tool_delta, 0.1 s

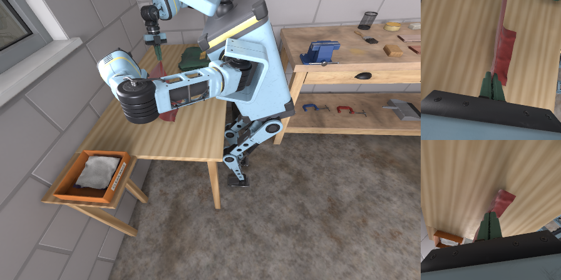R -331 459 1008, -2 97 -24, 85 14 50, 1. L -358 475 743, 6 88 47, 99 0 -12, 2. Base. Camera 1481, -6 77 63, 100 8 0

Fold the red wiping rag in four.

R520481517501501500499 L492474514501500501498 B500500500
